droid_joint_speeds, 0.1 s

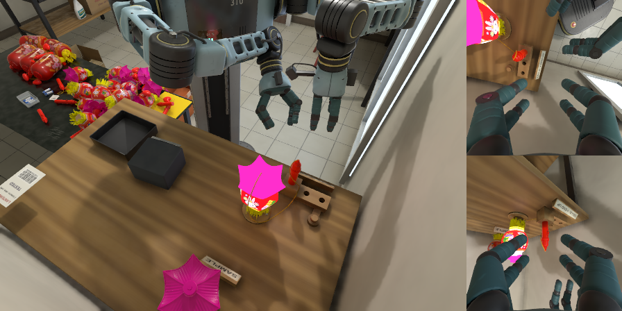R joints 93 -10 -103 113 45 -108 34, 371 96 956, 79 -3 -62, 4 100 0, 49, tips 19 -33 131, 19 32 131, -19 33 131, -19 -33 131. L joints 97 42 -81 107 -87 104 -145, 453 159 1033, 7 8 -99, -87 50 -2, 50, tips 19 33 131, 19 -33 131, -19 -32 131, -19 34 131. Torso joints 672. Base. Camera 849 -162 1465, -61 15 -78, 26 97 -1

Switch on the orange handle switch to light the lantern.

done
